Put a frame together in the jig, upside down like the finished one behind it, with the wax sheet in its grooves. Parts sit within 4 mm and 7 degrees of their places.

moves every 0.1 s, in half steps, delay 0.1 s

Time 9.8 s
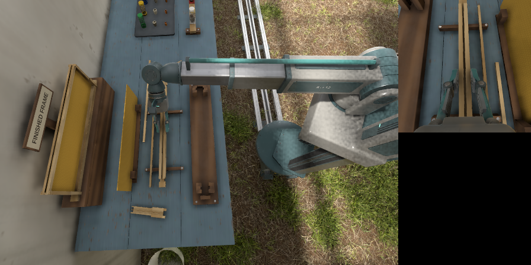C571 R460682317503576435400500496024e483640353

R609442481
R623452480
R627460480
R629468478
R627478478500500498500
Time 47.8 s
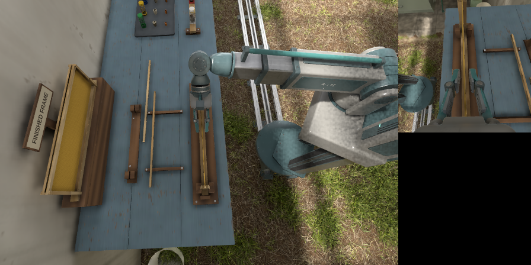C571 R501663310503573431400500496020e524624348

hold
R500480508
R499456514
R497426524
R489408529500500500506
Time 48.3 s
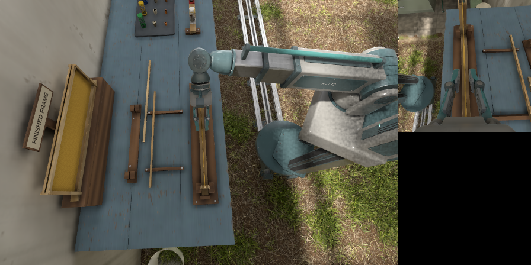C571 R501659311503573431400500496020e524622349

R470404535
R446414535
R416446532
R393482525500500500500
R377520516
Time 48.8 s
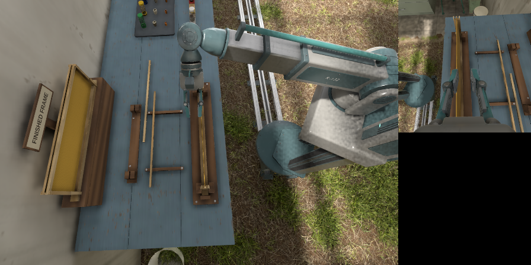C571 R492643318503573432400500496026e517607354

R373548508502500500500
R376568500
R382582494
R386590493502502500500
R392598489
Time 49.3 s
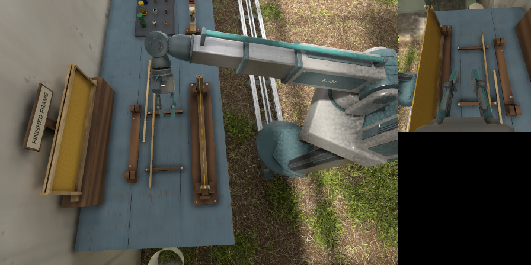C571 R468654319503573432400500496026e493614356

R398604487504502500500
R407606484
R427600483
R447590481
R471562487
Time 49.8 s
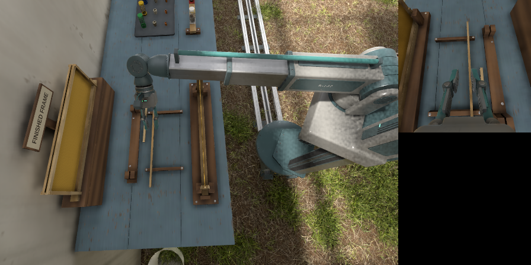C571 R449674316503574433400501497026e474630353

hold
hold
hold
hold
R500516496
R500532490
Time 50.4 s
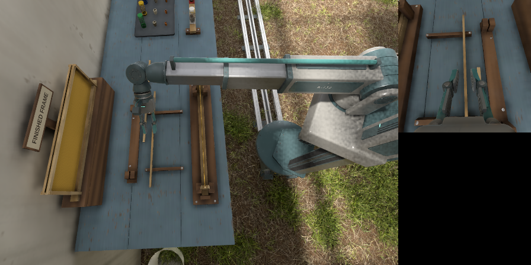C571 R447680315502574433400500497026e470637352

R501542486
R501542486
R500532490
R500522494
hold
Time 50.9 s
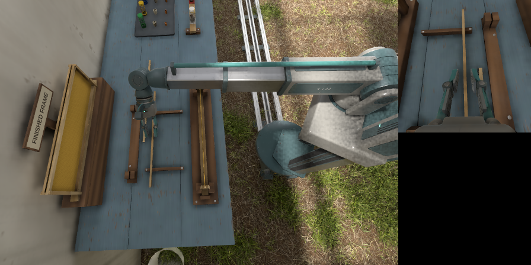C571 R447686313502574433400500497026e470643350

hold
hold
R500500500500500500474
hold
hold
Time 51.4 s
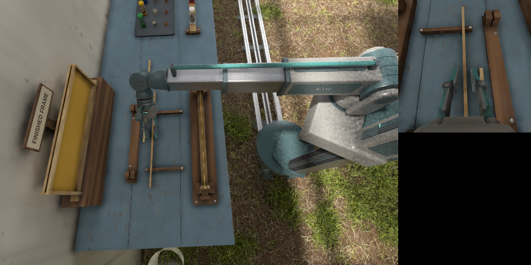C571 R447688312502574433400500497025e470644350

hold
hold
hold
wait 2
R502478500
R506454498
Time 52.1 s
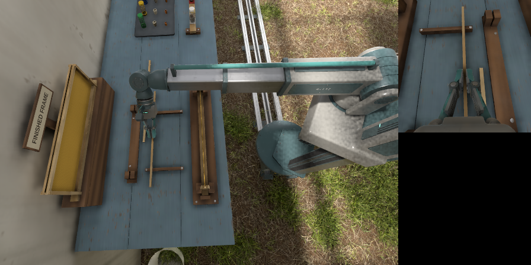C571 R447688313502574433400500497006e470644350

R526422499
R548402498
R574392498
R594392496
R610398495
